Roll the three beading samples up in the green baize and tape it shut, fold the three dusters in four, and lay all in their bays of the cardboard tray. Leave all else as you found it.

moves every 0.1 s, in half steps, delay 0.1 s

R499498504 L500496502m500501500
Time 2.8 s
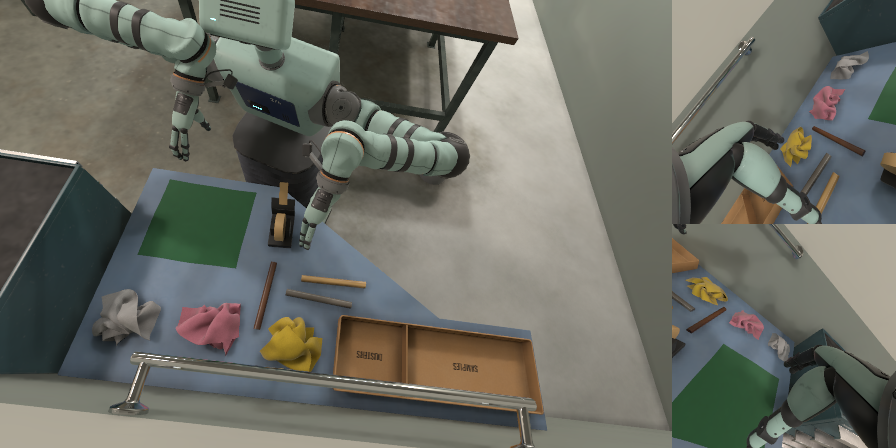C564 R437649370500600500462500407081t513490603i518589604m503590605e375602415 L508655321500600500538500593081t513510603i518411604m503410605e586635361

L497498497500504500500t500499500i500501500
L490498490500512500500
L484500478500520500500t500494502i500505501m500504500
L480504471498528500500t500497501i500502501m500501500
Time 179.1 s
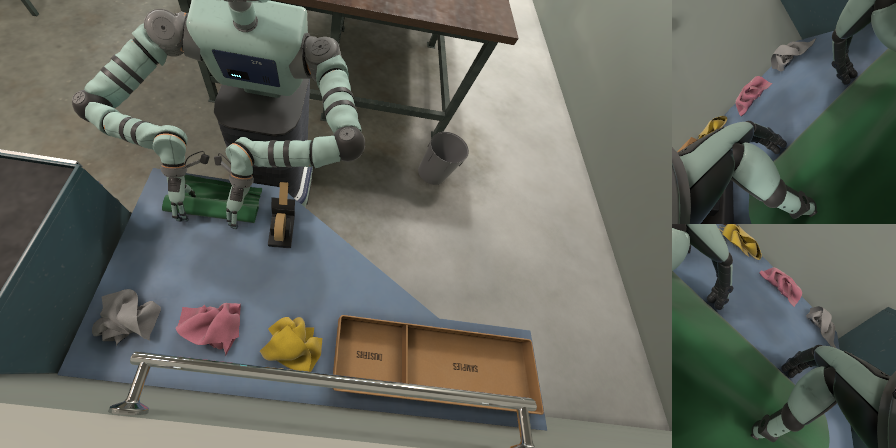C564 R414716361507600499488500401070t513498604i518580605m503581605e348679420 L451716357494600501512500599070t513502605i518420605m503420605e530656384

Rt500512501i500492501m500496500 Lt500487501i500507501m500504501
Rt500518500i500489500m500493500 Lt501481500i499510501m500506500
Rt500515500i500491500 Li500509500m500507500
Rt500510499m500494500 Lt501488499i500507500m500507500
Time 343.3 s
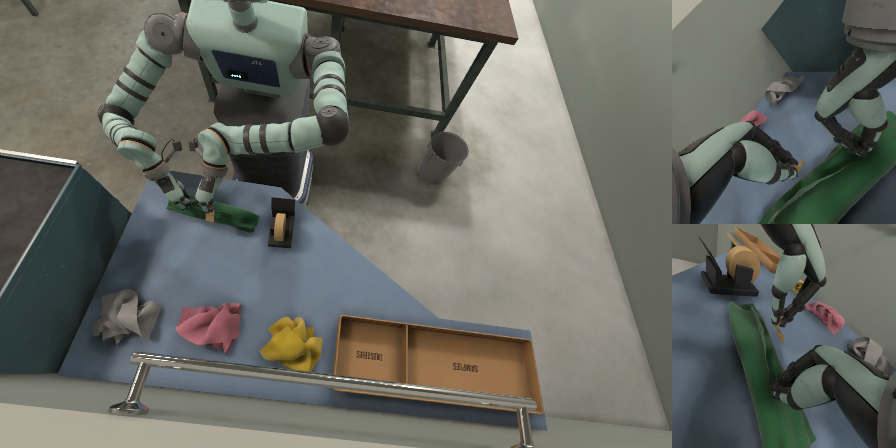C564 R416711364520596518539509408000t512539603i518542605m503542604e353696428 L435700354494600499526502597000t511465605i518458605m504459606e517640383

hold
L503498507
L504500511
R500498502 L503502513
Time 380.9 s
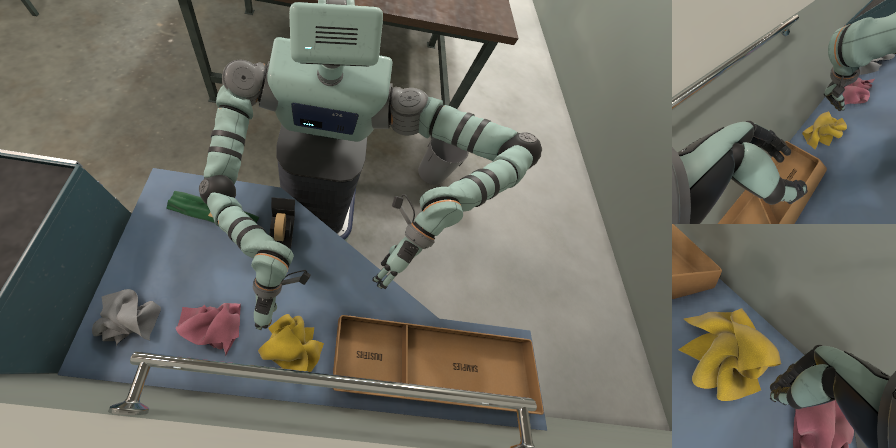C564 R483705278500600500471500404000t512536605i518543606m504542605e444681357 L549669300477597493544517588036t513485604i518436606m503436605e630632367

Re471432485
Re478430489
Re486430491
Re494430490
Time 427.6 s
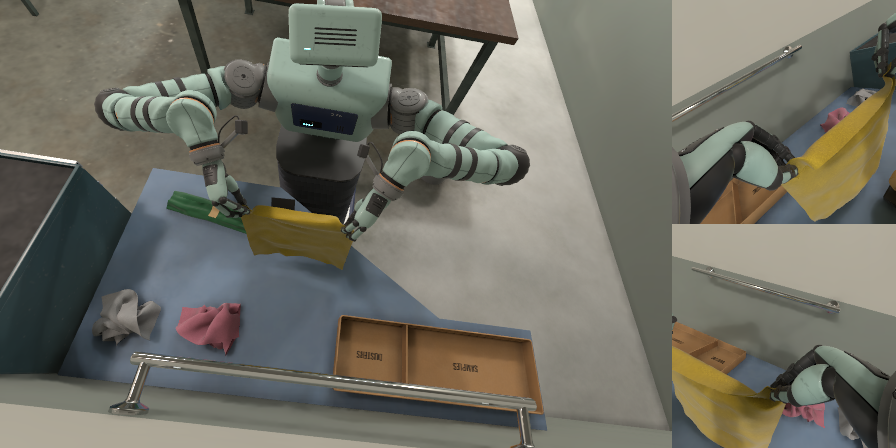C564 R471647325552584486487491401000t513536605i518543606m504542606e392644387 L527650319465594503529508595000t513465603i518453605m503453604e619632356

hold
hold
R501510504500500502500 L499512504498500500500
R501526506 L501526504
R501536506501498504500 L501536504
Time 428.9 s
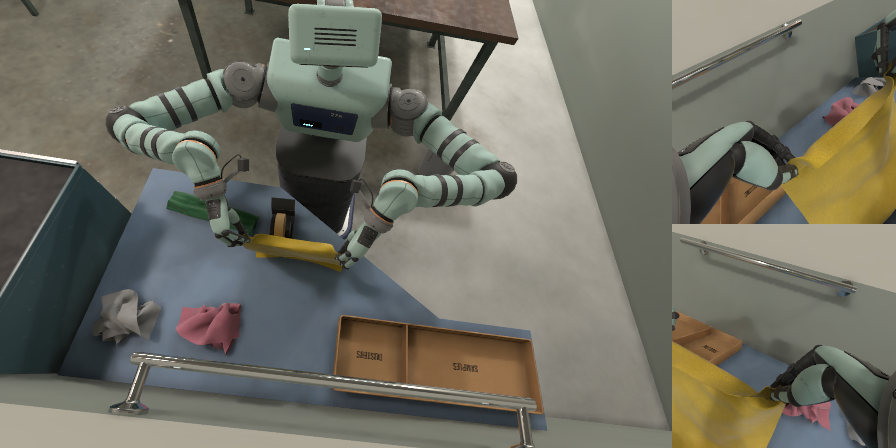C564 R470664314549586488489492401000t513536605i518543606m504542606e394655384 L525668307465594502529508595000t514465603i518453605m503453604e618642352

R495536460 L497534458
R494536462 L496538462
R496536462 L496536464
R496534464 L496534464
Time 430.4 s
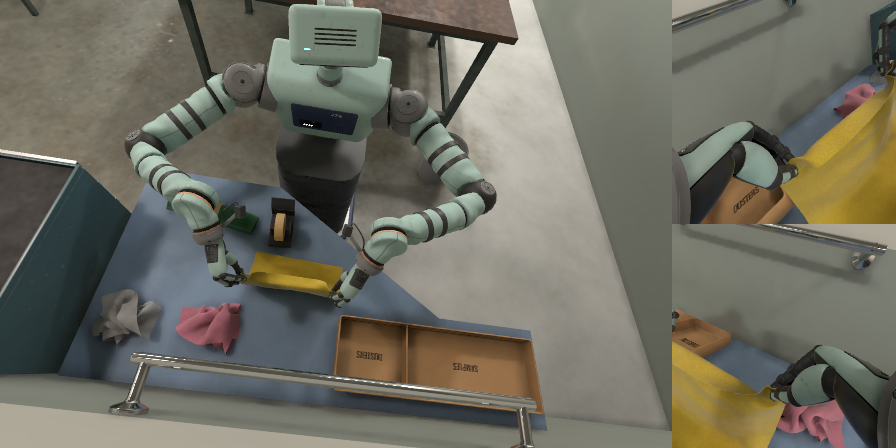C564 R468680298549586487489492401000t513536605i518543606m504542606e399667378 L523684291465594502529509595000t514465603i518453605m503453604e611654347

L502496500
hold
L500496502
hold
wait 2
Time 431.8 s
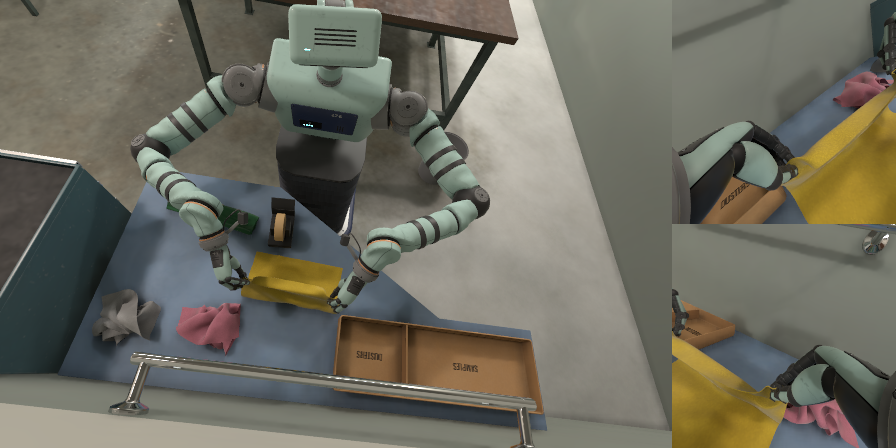C564 R468692299549586485494486401000t513536605i518543606m504542606e399674382 L524697290464593499529513595000t514465603i518453605m503453604e612662348

R506522546490486500500 L505518544491500496500
R506522546490488500500 L505516544491498496500
R505524544490490500500 L505516542493498496500
R505526544492490500500 L503518540495500495500
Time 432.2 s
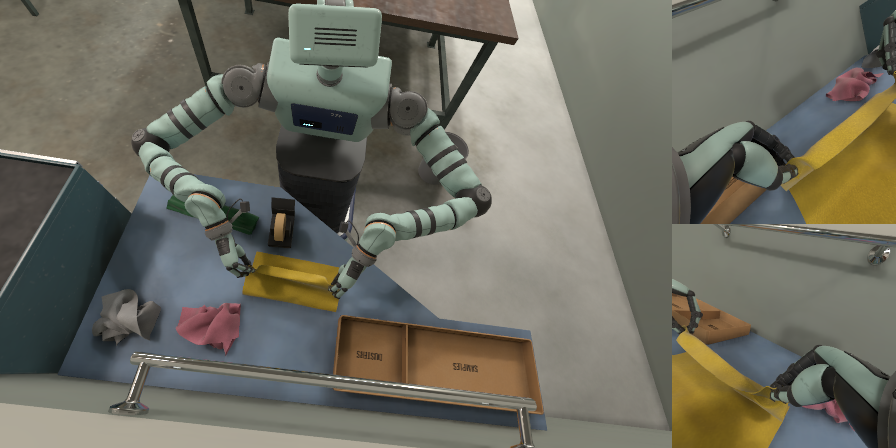C564 R469698309550584482503478403000t513536605i518543606m504542606e395679390 L525701300466594491528519594000t514465603i518453605m503453604e616666352

R505528542492490498500 L504520536495500495500e505508507
R505530542492490498500 L503522533495498495500
R505532540494492501500 L502524529497498493500
R506532536496492499500 L503524525500500492500
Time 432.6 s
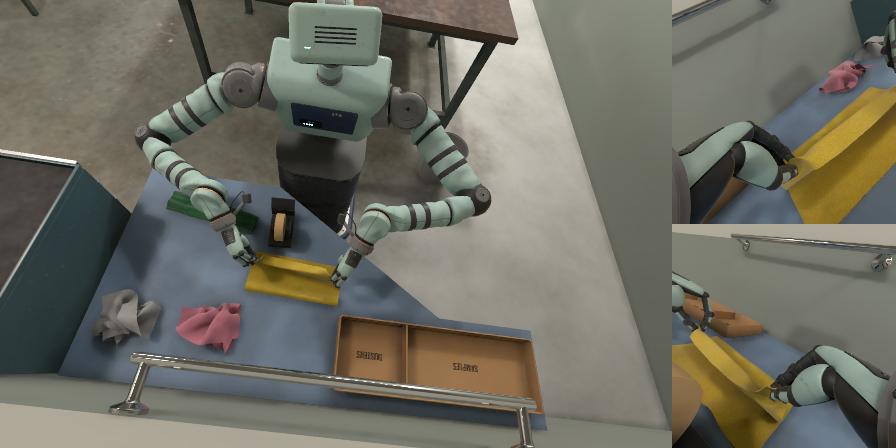C564 R470705318552583481510471405000t513536605i518543606m504542606e392684400 L525706307470595487528521594000t514465603i518453605m503453604e618668354

R504526528496494499500 L502520519499500494500
R504518519498496500500 L501514513
R502508511 L501506506498498498500
R501500504
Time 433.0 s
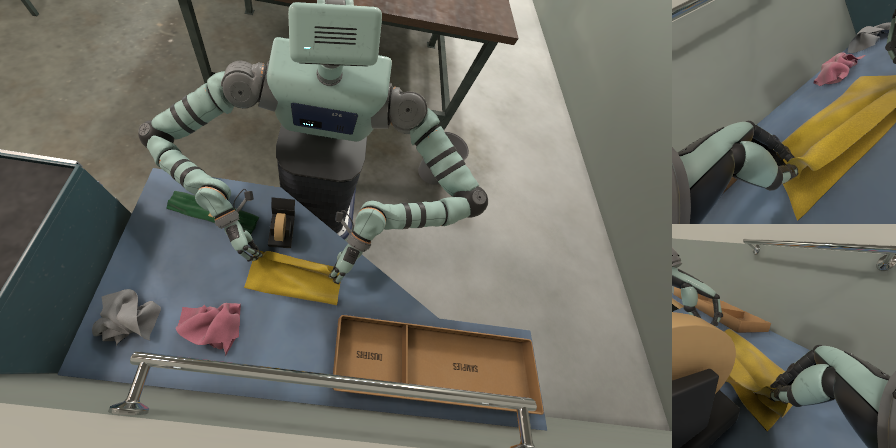C564 R471711323553582481513469406000t513536605i518543606m504542606e392688405 L526711310474596487529521594000t514465603i518453605m503453604e618671354

L500496502500500500500
hold
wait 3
R502496500
hold
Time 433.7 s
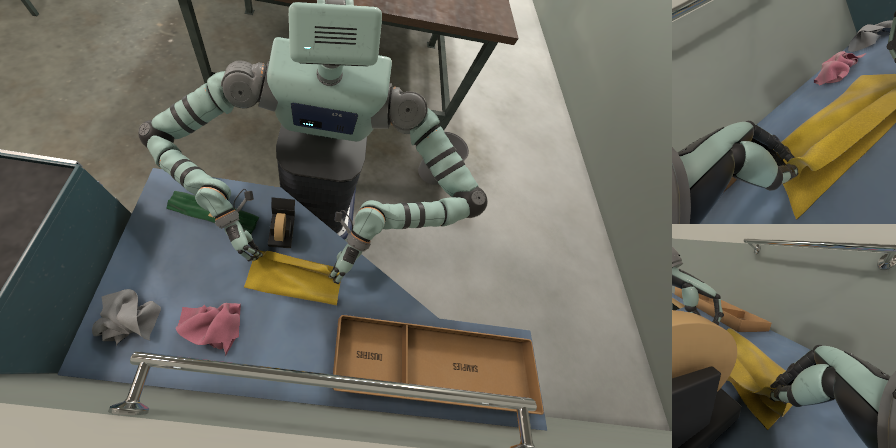C564 R471711323553582481513469406000t513536605i518543606m504542606e392688406 L526711310474596486528521594000t514465603i518453605m503453604e617672354

hold
R501484496502502500500 L500486498
R500468490504504501500 L500474492502502502500
R498456481506506501500 L500464484505502503500
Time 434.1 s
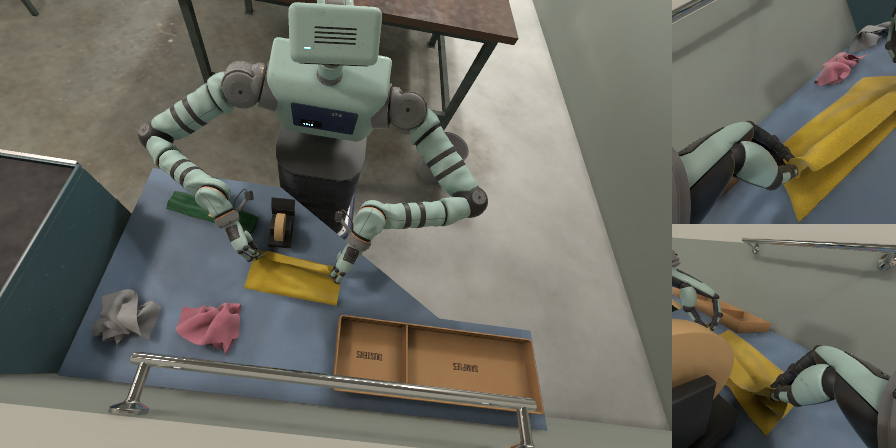C564 R471709322553583481512471405000t513536605i518543606m504542606e392687404 L526709310474596487528521594000t514465603i518453605m503453604e617671354

R498448473506508501500 L499458477505500503500
R497446469508510502500 L498456471505500503500
R495450466508510502500 L497458467505500503500
R497452460508510500500 L496458462505500503500
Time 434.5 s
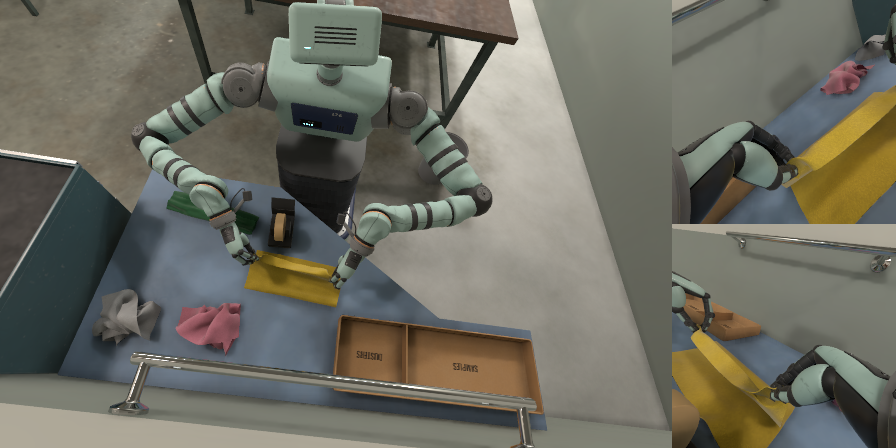C564 R470698316551584483506476403000t513536605i518543606m504542606e392681397 L525701304471595491529517594000t514465603i518453605m503453604e616665352

R497454456508512500500 L497460458507502506500
R496460452510512500500 L496464454507502506500
R497466450510512500500 L496468452505500505500
R495472450508512500500 L495476450505500503500
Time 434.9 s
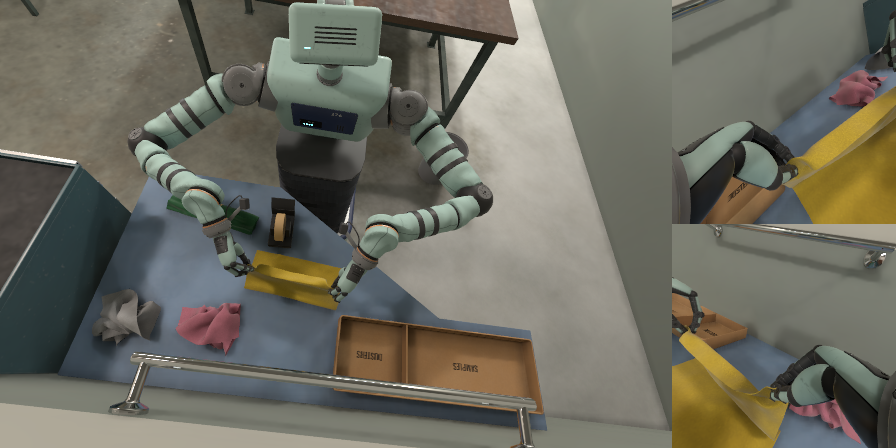C564 R469690305550585485498484401000t513536605i518543606m504542606e395675387 L524693294468595497529513595000t514465603i518453605m503453604e613661349

R495478450508510500500 L495482450505500503500
R494484454506510499500 L495488456505500505500
R496492462506510501500 L498494463503500505500
R498508473504506501500 L498506473
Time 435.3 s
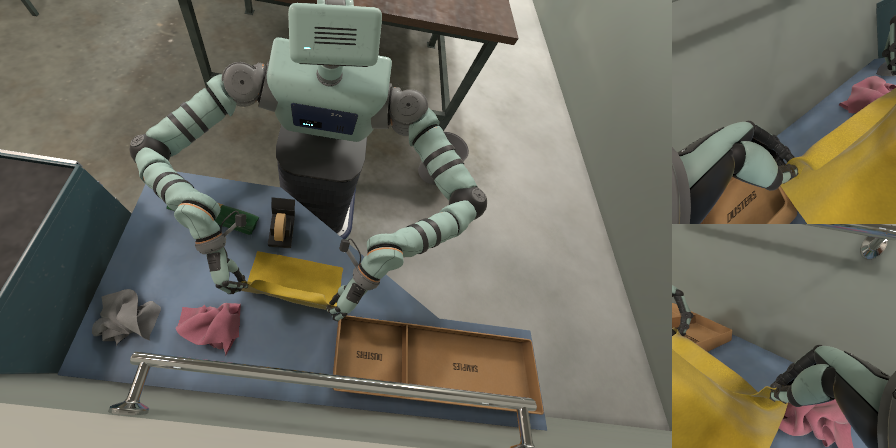C564 R468686294549586487490491401000t513536605i518543606m504542606e401671378 L522691283465594502529509595000t514465603i518453605m503453604e608659346

R500522482 L500518484500500500500
R500522490 L498520491
R498516498 L500514498
R503500515496498499500 L501500513498500500500
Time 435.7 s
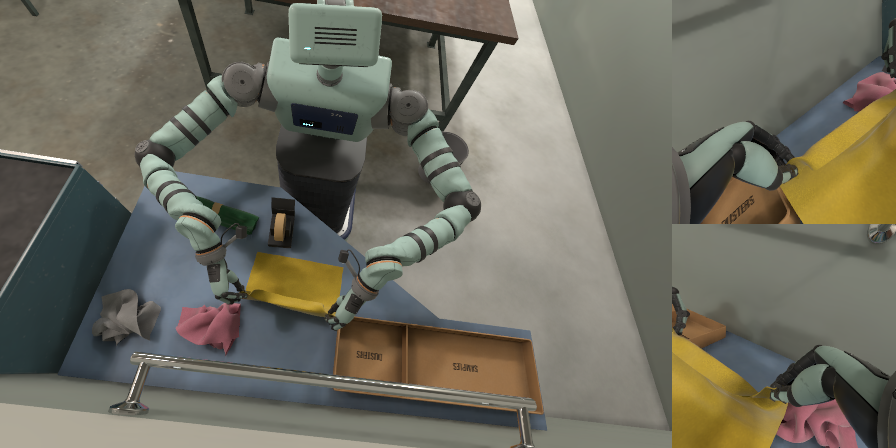C564 R467691290549586487489492401000t513536605i518543606m504542606e404673376 L522694279465594502529509595000t514465603i518453605m503453604e605662345

R504486528496496501500 L503488525496500499500
R504484536496496501500 L504484536
R505488544496496501500 L505488540497498497500
R505498550494492501500 L505498544495498497500e519492508
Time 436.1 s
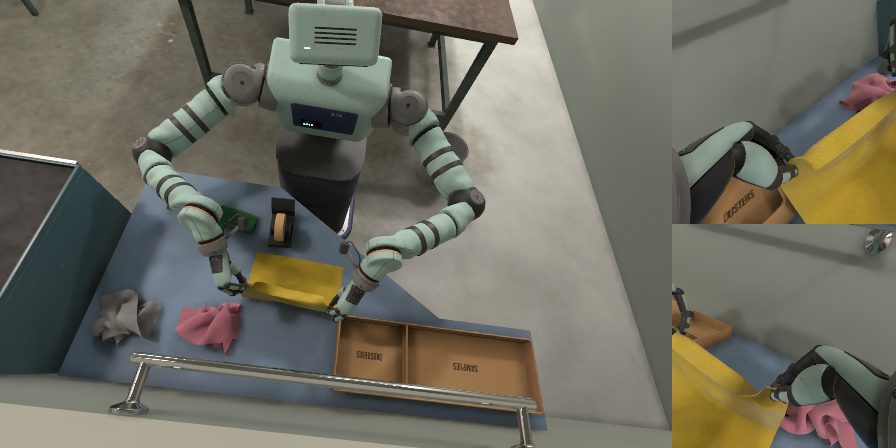C564 R468689296549586486491489401000t513536605i518543606m504542606e401673379 L523693285465594500529511595000t514465603i518453605m503453604e608661346

R509506553492490498500 L504506548495500497500e520496511
R508512557492490498500 L505510550495500495500e518506512
R507516559492490500500e483522539 L505514550495500497500e516510512
R506522555492490500500 L506518548495500497500
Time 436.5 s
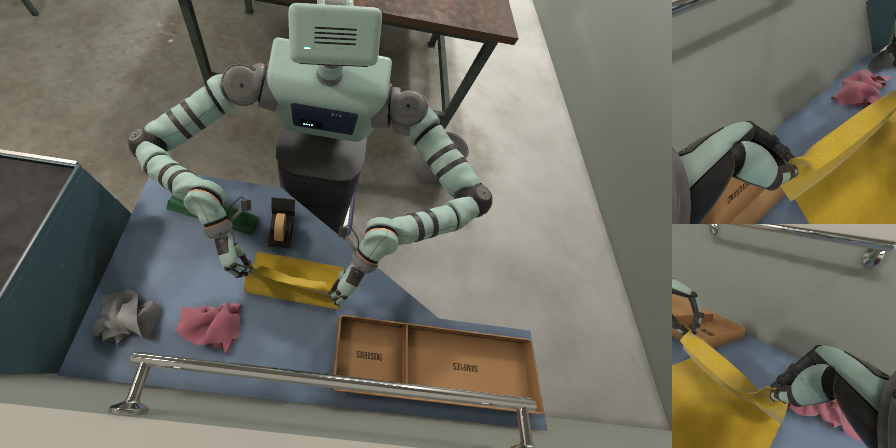C564 R470691308550585484498482402000t513536605i518543606m504542606e396675387 L524695295468595495528515595000t514465603i518453605m503453604e613661349

R506528548492488500500 L505522544497500495500
R506536544492488500500 L503528540495500495500
R505540540492490500500 L504534536495500497500
R505542532494490499500 L504536530495500497500
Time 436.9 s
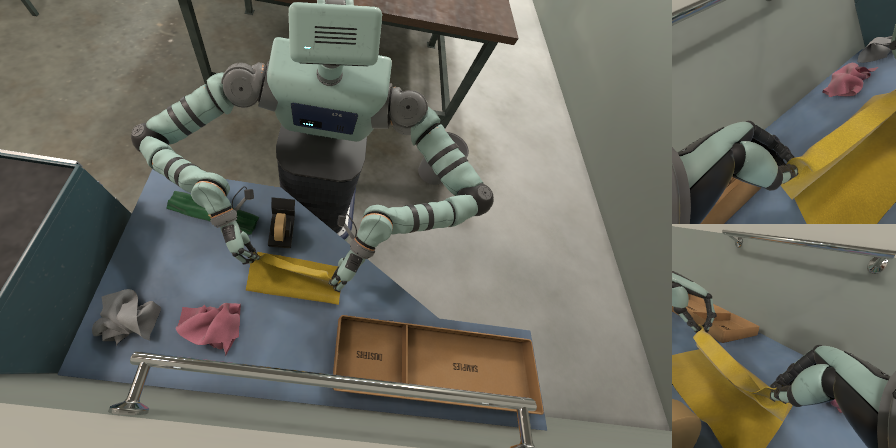C564 R471699318551584482506475403000t513536605i518543606m504542606e392681396 L525701304471595491529518594000t514465603i518453605m503453604e616664351

R505542526494492499500 L503536525497500497500
R503542521494492499500 L502536519497500497500
R502542517494492499500 L501534515497498497500
R502534511 L500526510
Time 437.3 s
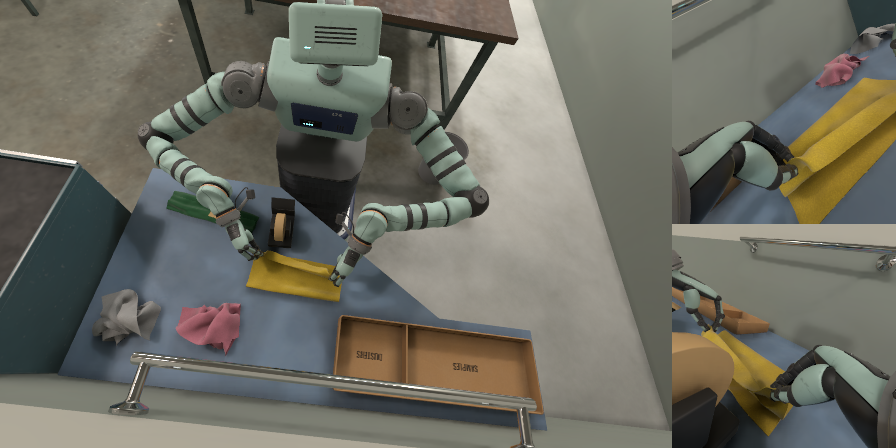C564 R472709323553583481512471405000t513536605i518543606m504542606e392687403 L526710308473596488529520594000t514465603i518453605m503453604e617670354

R501522506498498500500 L501516506498500500500
L502508502
hold
R500498500 L502498502
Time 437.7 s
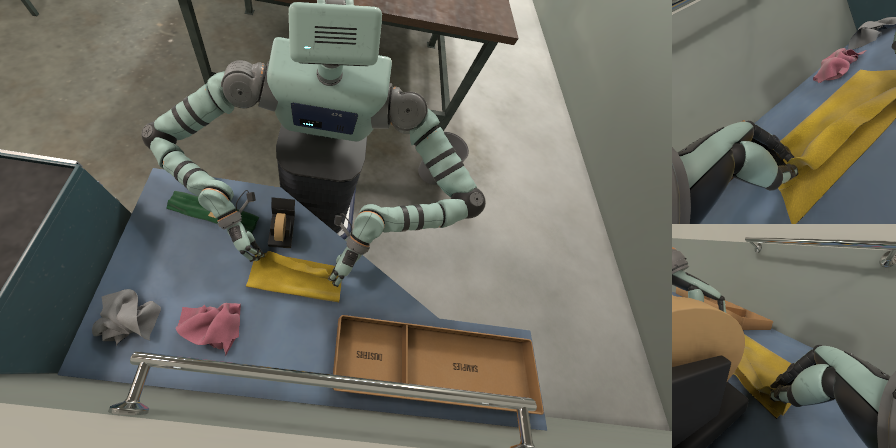C564 R472713324554582481513469406000t513536605i518543606m504542606e393690406 L526714309474596486528521594000t514465603i518453605m503453604e617673354

hold
Rm500493497
hold
R500488498 L500490498
R499474494504504501500 L501478494502500500500
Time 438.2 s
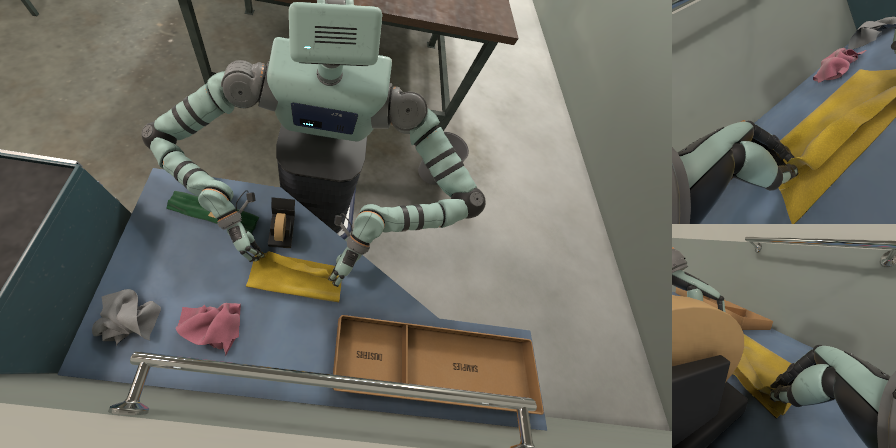C564 R472713324553582481513469406000t512536605i518543606m503541606e393690406 L526714309474596487528521594000t514465603i518453605m503453604e617673355

R499460485506508501500 L501468488503500503500
R499446475508510502500 L500458482505502503500
R499440469510510502500 L499452477507502504500
R498442465510510500500 L498452473507502504500
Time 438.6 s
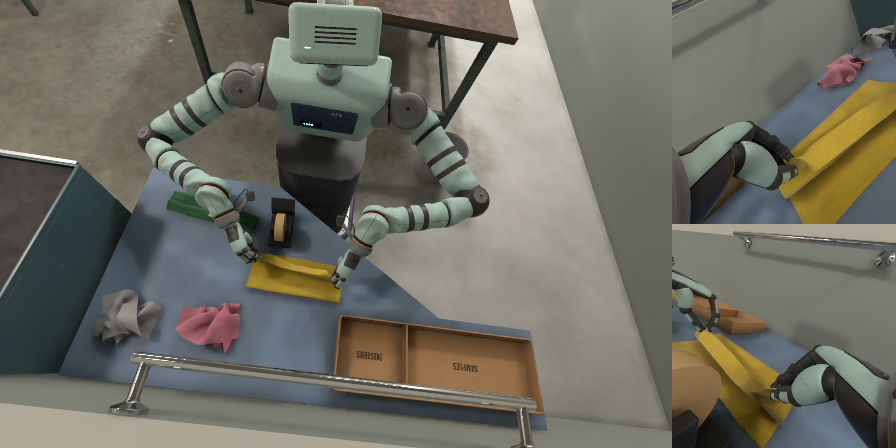C564 R472704319552584482508475404000t512536605i518543606m503541606e393686401 L526706306472595490529518594000t514465603i518453605m503453604e617669353

R495446460510512500500 L499452469507500504500
R494448456510512500500 L497452467507500506500
R496452452508512500500 L496456462505502505500
R497456450508512500500 L497460460505500505500
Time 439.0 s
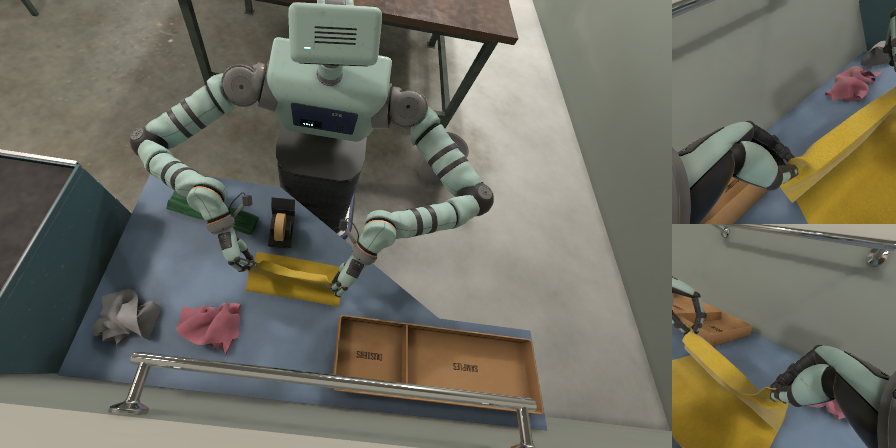C564 R470693309550585485499483402000t512536605i518543606m503541606e395678390 L525696298469595496529514595000t514465603i518453605m503453604e615662351

R495460450510512500500 L497462458507500506500
R494464452510512500500 L497466458507502504500
R495478458506510499500 L497478460505500503500e477488485
R496496464502506500500 L497498467
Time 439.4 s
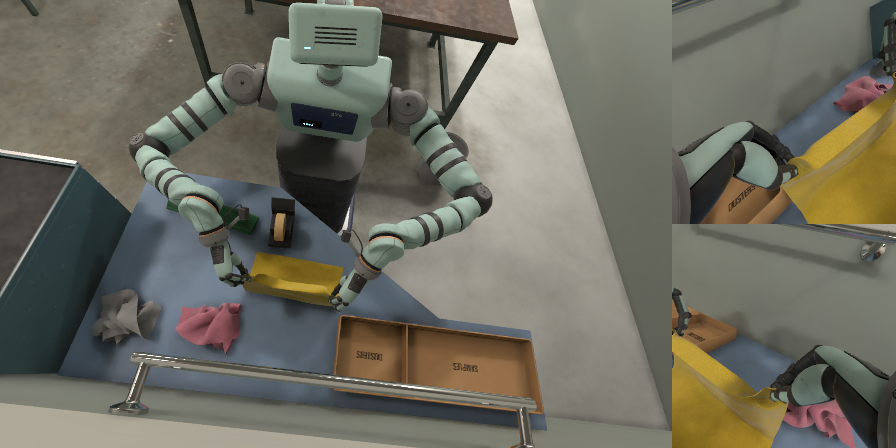C564 R469686298549586487491491401000t512536605i518543606m503541606e400672380 L524689288465594502529509595000t514465603i518453605m503453604e611658348

R497510475 L497512475
R497516485500502500500 L498516483
R499514494 L499512494
R500510500 L500508502
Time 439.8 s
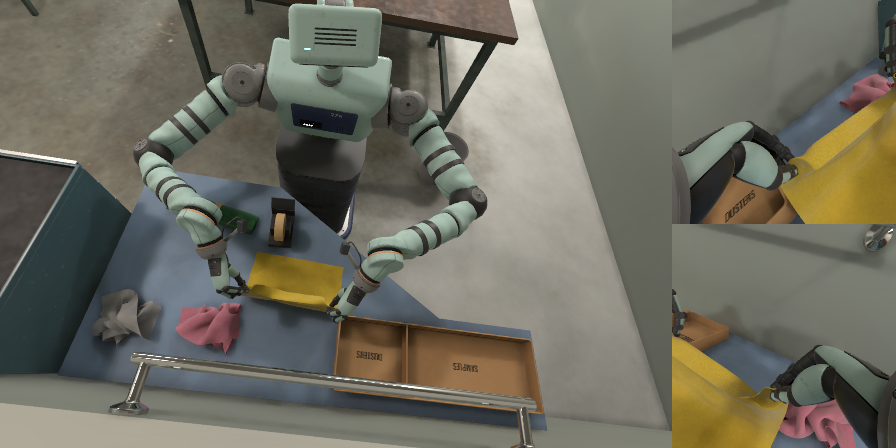C564 R468689292549586487489492401000t512536605i518543606m503541606e403673377 L523693283465594502529509595000t514465603i518453605m503453604e608659346

R502512511498498502500 L502512511498500500500
R503520523496496501500 L503520523
R503528533494494501500 L504528536496500499500
R504530538492492500500 L503532540495500497500
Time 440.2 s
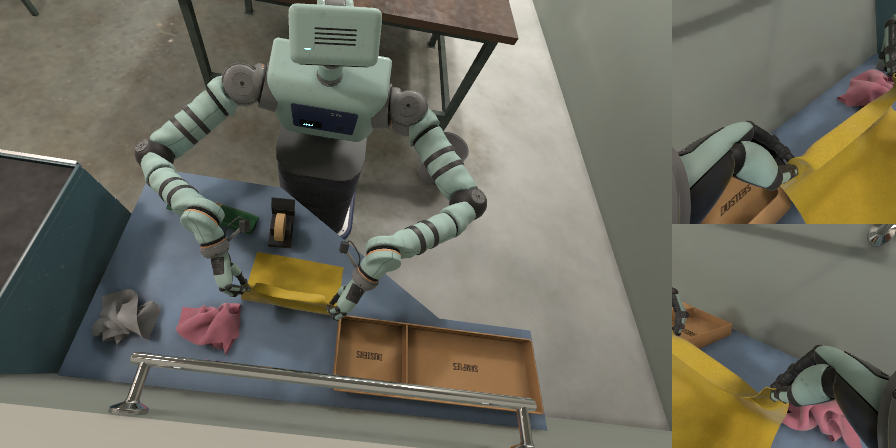C564 R469693295549586486491489401000t512536605i518543606m503541606e402675379 L523697286465594501529510595000t514465603i518453605m503453604e609661347

R505534542492490500500 L503534542495500497500
R506536544492490500500 L505536544495500497500
R506536546492490500500 L506536546495498495500
R506536546492488500500 L504534546493498494500
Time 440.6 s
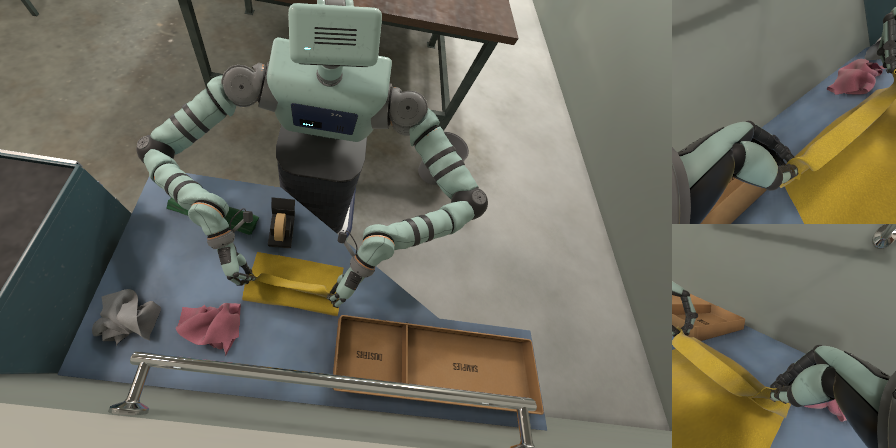C564 R470701304550585484498483402000t512536605i518543606m503541606e398681387 L524705295468595496529514595000t514465603i518453605m503453604e613666350

R506536546490488498500 L503530544493500496500
R506532546490488498500 L503524540495500497500
R504528546490488500500 L504520536495500495500
R505526544490488500500 L505516534493500494500
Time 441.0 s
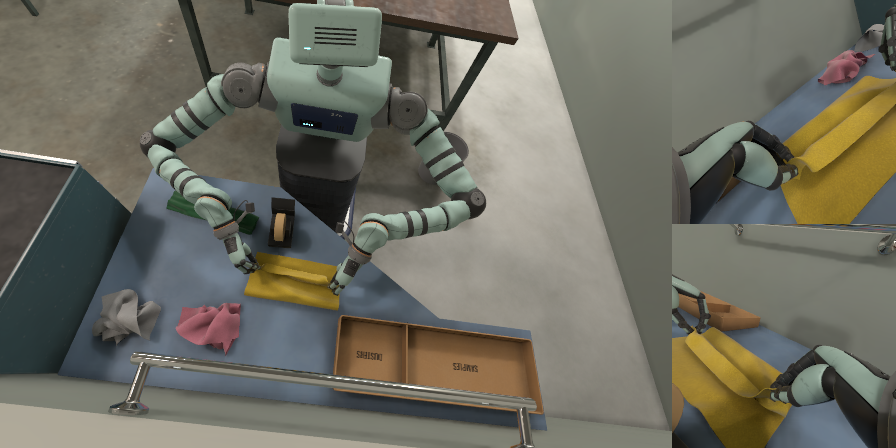C564 R471709314551584482507475403000t512536605i518543606m503541606e395687396 L525712304471595491529518594000t514465603i518453605m503453604e616671353

R504520538492488500500 L502510527493498496500
R504512528494492499500 L502504519
R502506517496496499500 L502502511498500498500
R502502509 L501500504
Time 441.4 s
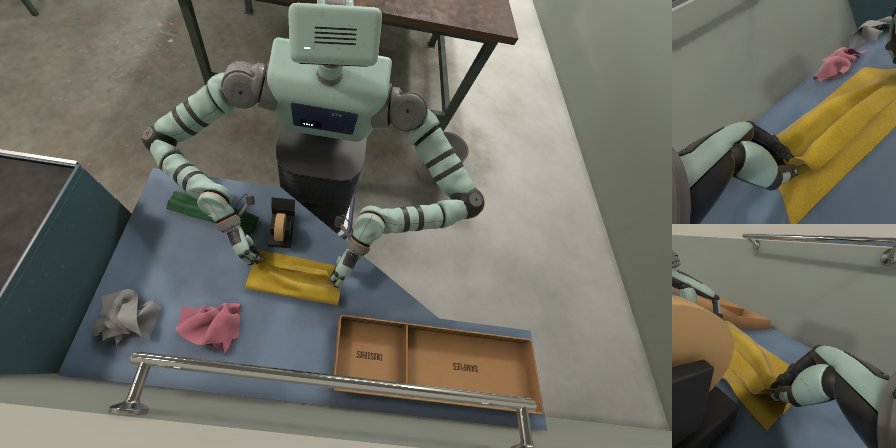C564 R472714321553582480513469406000t512536605i518543606m503541606e393690404 L526714309474596487528521594000t514465603i518453605m503453604e617675355

hold
L500496502
hold
Rt502514495i499490496m501495497 Li499507497
Rt501507497i500496498m501499498
Rt500499499i500502499m501504499
Rt500496499i500504499m501505499
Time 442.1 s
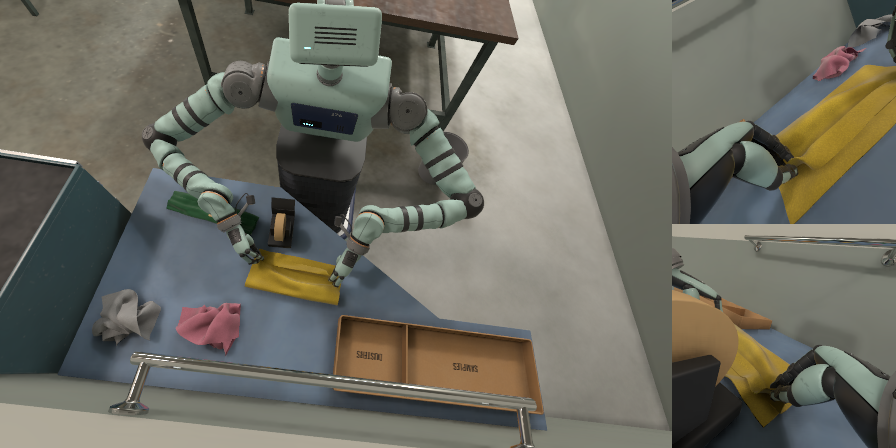C564 R472714322553582480513469406000t513536605i518543606m503542606e393690405 L526715309474596487529521594000t513465603i518453605m503453604e617675355

Rt500495500i499504500m500505500
Rt500495500i499503500m500504500
Rt500495500i500504500m500504500 L502498502t501491497i500507498
R501494504t500497500i500502500m500502500 L503498503t500497499i500503499m501500500
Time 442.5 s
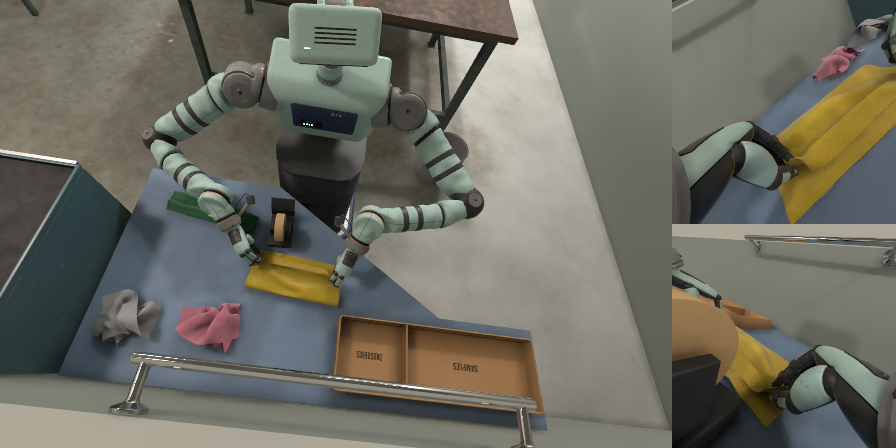C564 R472714322553583481513469406003t513532604i518547605m503547605e393690405 L526715309474596487529521594000t513465603i518453605m503453604e617675355

R501494506t500496500i500504500m500504500 Lt500506501i500497500m500496501
R501494506 L501496504t499508501i500495500m500495500
R501494506t500496500i500505500m500505500 L503496507t499510501i500494500m500494500
R500494508m500503500 L503496507i500495500m500495500
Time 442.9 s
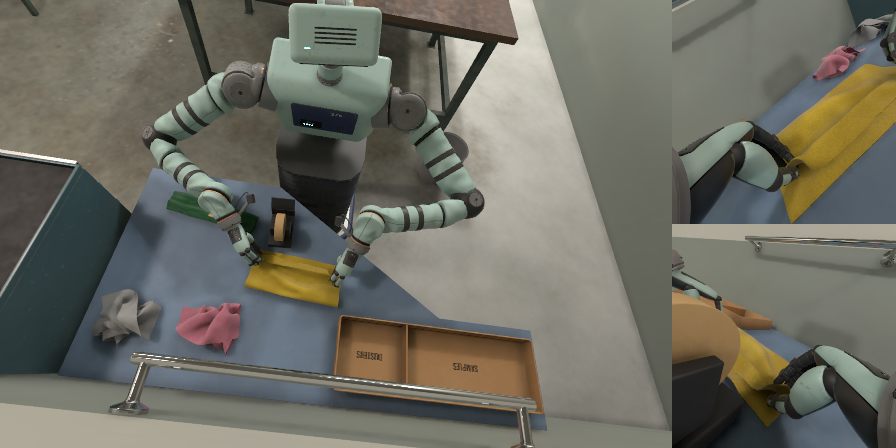C564 R472714323553583480514469406011t512527604i518551605m503552605e393690405 L526715309474596487528521594006t513469604i518450605m503450605e617675355

R498492510500498500500t500495500i500505500m500505500 L503492507t500505500i500496500m500496500
R497488512502498502500m500503500 L502488509500502498500t500504500i500496500m500496500
R495480513505494507500t500495500i500504500m500504500 L502480509505508495500t500504500i500496500m500496500
R491468514509490514500i500503500m500503500 L503470507508512492500e501456488
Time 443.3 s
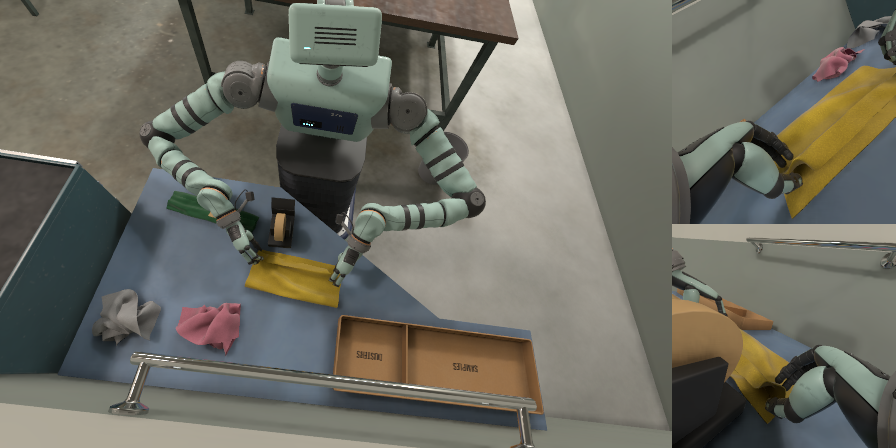C564 R471712324553583481514470406021t512523604i518556605m503557605e392688406 L527714311475596487529521593020t512477604i518445605m503444605e618674355

R489460512508486520500 L501462504508518490500
R488460506505480522500 L499460504506522491500
R489464502506476520500 L496462501502524492500t500501500i500499500m500499500
R490466500506476520500 L492464498502526492500
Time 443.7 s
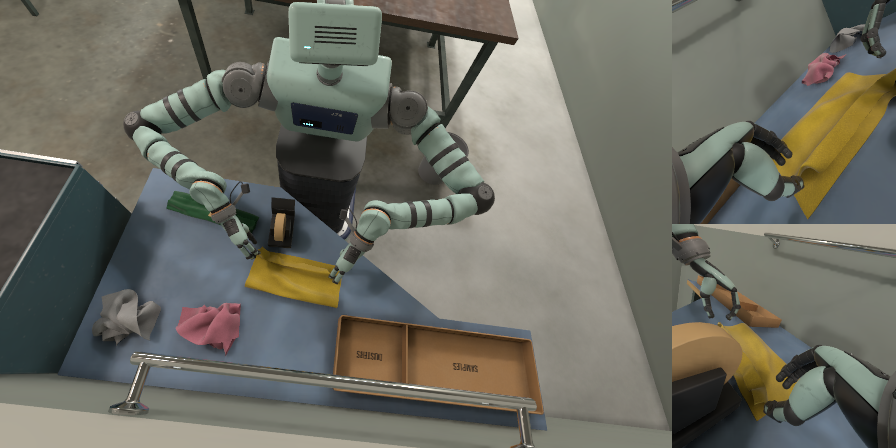C564 R469706327542590491528478407027t512520604i518559605m503559605e388674401 L527707312480598495542513590025t512479604i518442605m503442605e618664353

R490466498504478519500 L489464495502526492500
R489466495504478519500 L485464493500526492500t501501500
R491470496504480517500 L485468495501522494500
R493478496503484513500 L489476495501516496500
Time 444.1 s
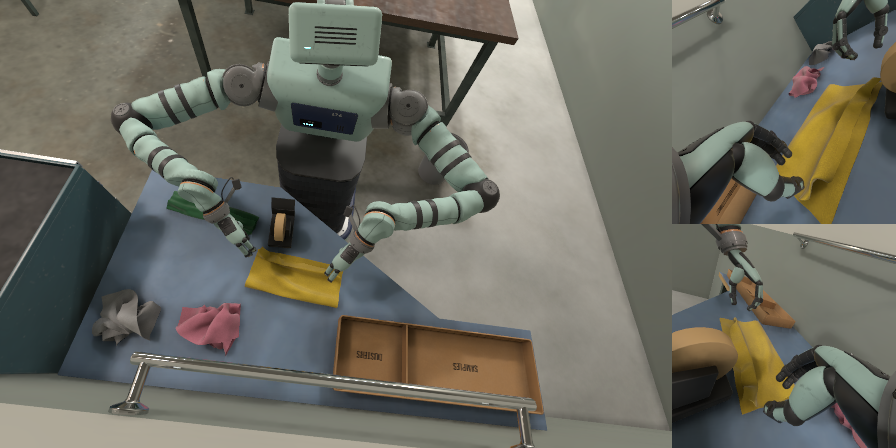C564 R466699326529596501547487413027t512519604i518559605m503559605e388663396 L525699310486599499560509579026t512480604i518441605m503441605e616658351

R497486497502490509500 L495484497501510496500
L498492500
hold
hold
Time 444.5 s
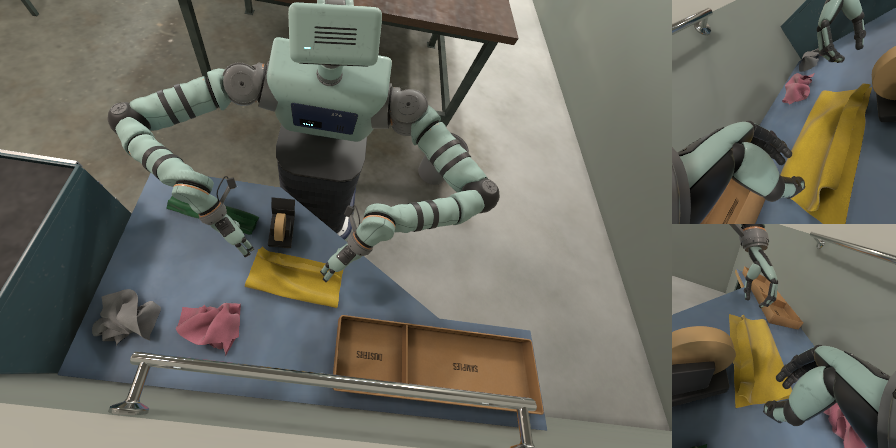C564 R464696325522597505555492417027t512519604i518559605m503559605e389661393 L523696309489599501567507574027t513481604i518441605m503441605e614655349

hold
hold
L502498502
L502500502
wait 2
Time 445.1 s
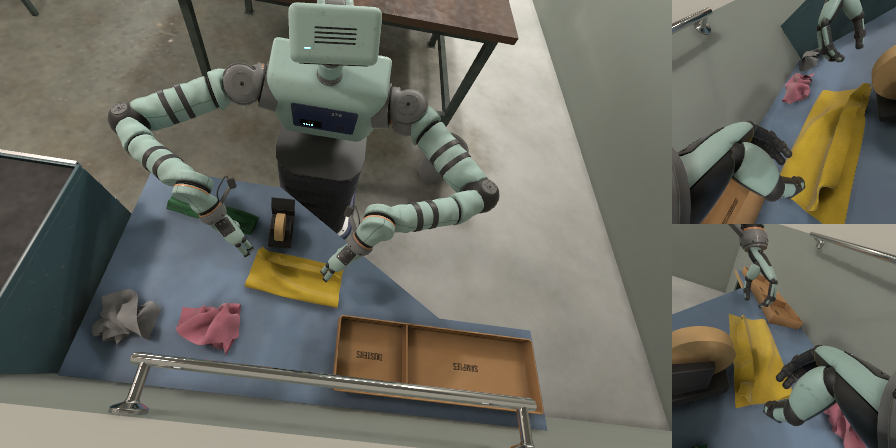C564 R464696325522597505555492417027t512519604i518559605m503559605e389661394 L523697309489599501567507574027t513481604i518441605m503441605e614656349

hold
L506510501498502498500i500499500m500499500
L510526500497506493500t500501500
L512538501498508489500
L512544501499510487500m500499500
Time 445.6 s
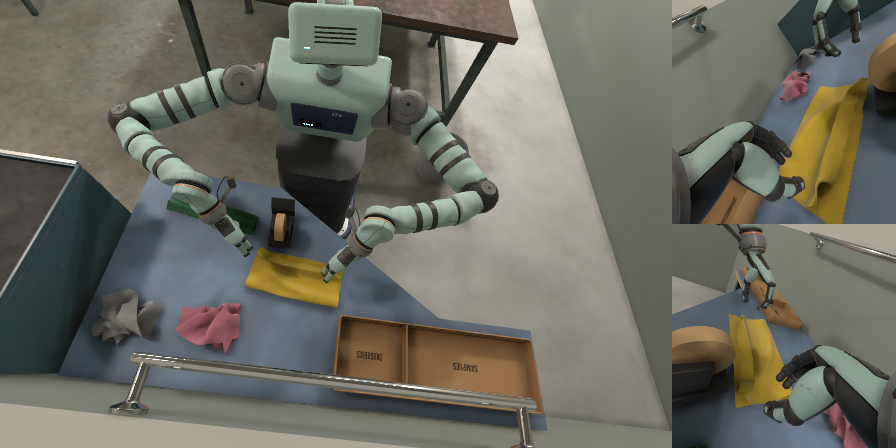C564 R464696325522597505555492417027t512519604i518559605m503559605e389661394 L524700309491600500568506573028t513481604i518440605m503440605e615657350

L510542500498508489500t500501500
L508536502500506492500i500499500
L506530501
L504524501
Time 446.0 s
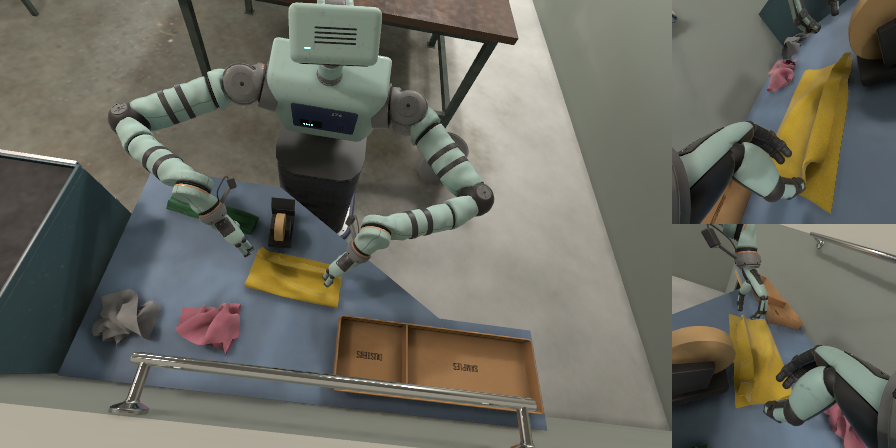C564 R464696325522597505555492417027t512519604i518559605m503559605e389661394 L526710309499600500573500568029t513482604i518440605m503439605e614661350

L502516502
L502508502
L502502502
hold
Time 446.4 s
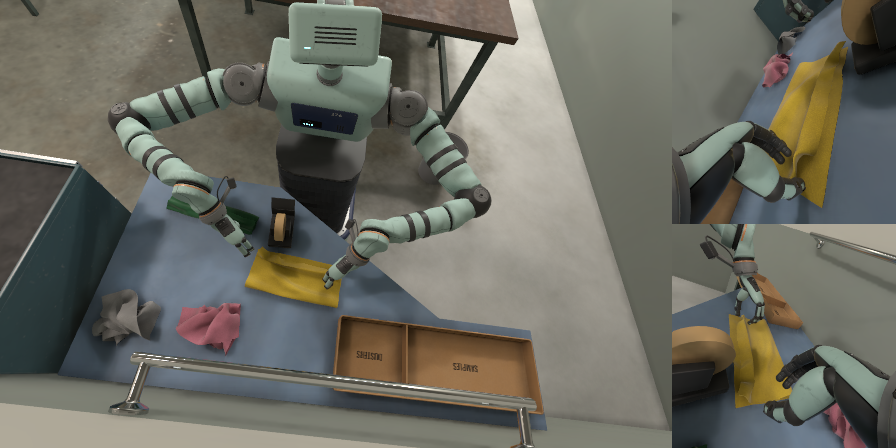C564 R464696325522597505555492417027t512519604i518559605m503559605e389661394 L527714309500600500573500568030t513482604i518439605m503439605e614663350

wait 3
L500496502
hold
hold
Lt500497500i500501500m500502500
Lt500498500i499500500m500501500
Lt500494499i500503500m500502500
Lt500499500m500502500
Lt500497500i500501500m500501500
Lt500501500m500501500
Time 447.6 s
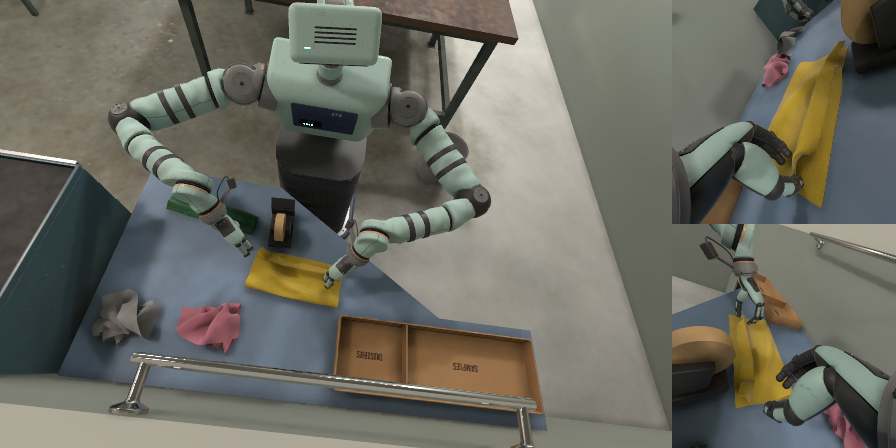C564 R464696325522597505555492417027t512519604i518559605m503559605e389661394 L527714309500600500573500568024t513478604i518442605m503442605e614663350

Lt500499500i500501500
Lt500495499i500504500m500502500
Lt500498500m500503500
Lt500500501i500499500m500501500
Lt500497500i500501500m500502500
Lt500501500i500500501m500500501
Lt500496499i500504500m500502500
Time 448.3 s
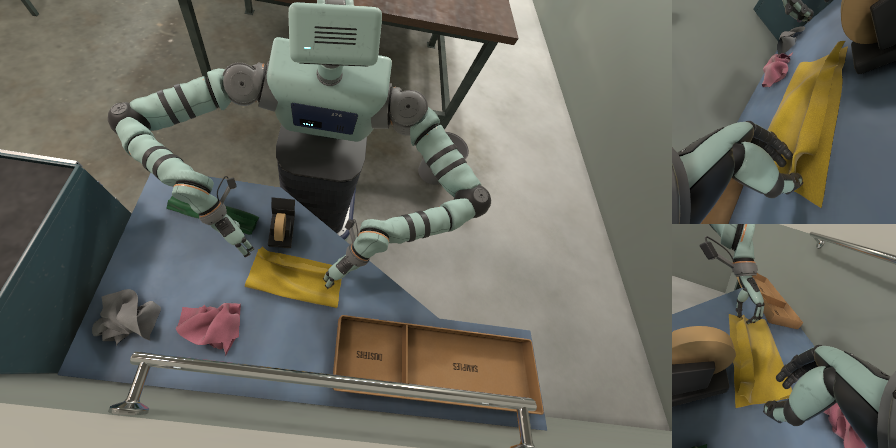C564 R464696325522597505555492417027t512519604i518559605m503559605e389661394 L527714309500600500573500568018t513475604i518444605m503444605e614663350

Lt500499500i500503500m500504500
Lm500501500
Lt500495499i500503499m500502499
Lt501490497i500506498m500503498
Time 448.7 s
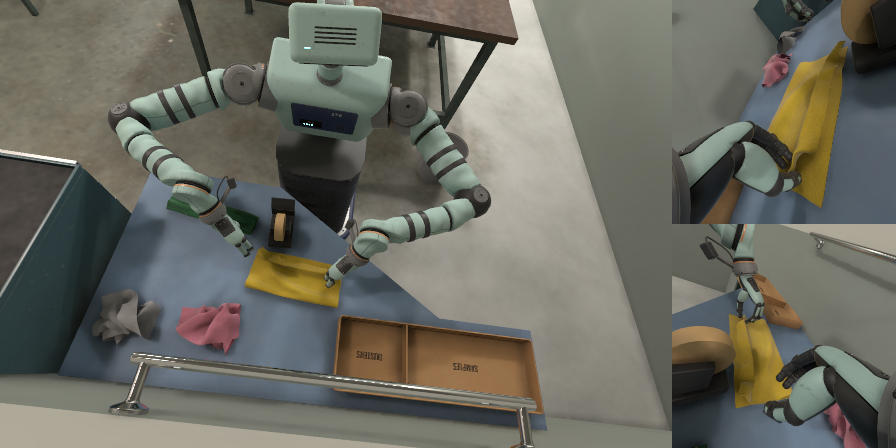C564 R464696325522597505555492417027t512519604i518559605m503559605e389661394 L527714309500600500573500568014t513473604i518447605m503447605e614663350

hold
hold
Lm500501500
hold
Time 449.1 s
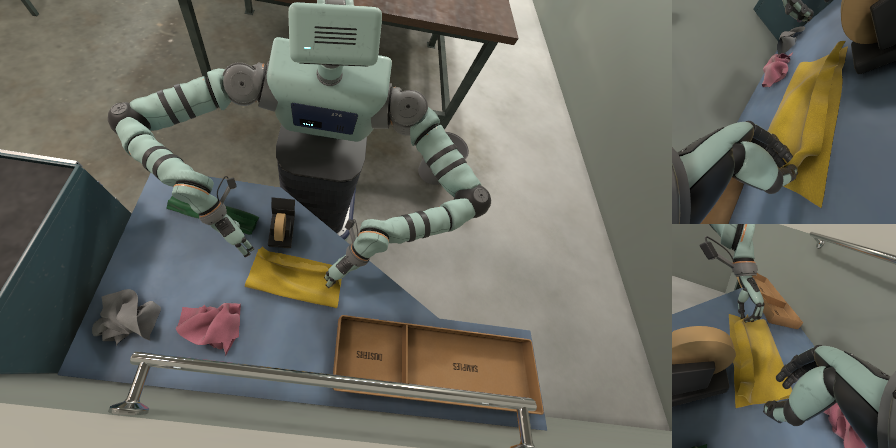C564 R464696325522597505555492417027t512519604i518559605m503559605e389661394 L527714309500600500573500568001t514465602i518452604m503450604e614663350

Li500502500
Lt500498500m500501500
hold
Lt500497499i500502499m500502500
L500496502i500503499
L502490502t500496499m500502500
L503482505
L505478507
L507476508i499504499m500502499
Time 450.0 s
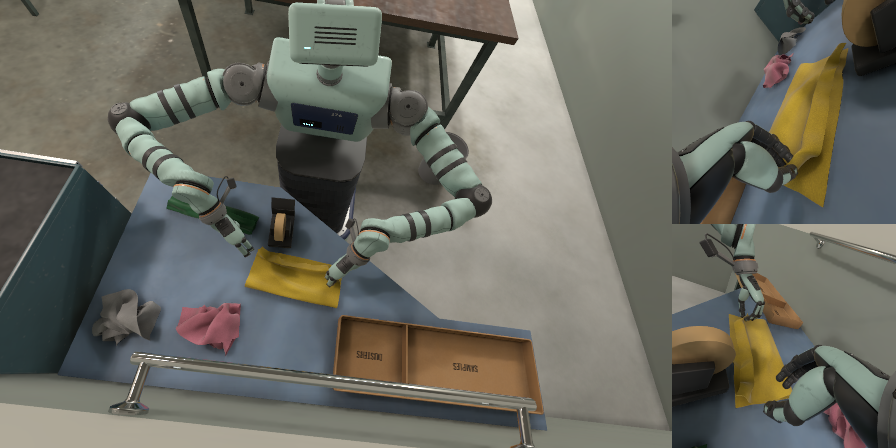C564 R464696325522597505555492417027t512519604i518559605m503559605e389661394 L527713309500600500573500568001t514465602i518452604m503451604e614662350

L510480512
L510484519t500496499
L509488516
L507492514
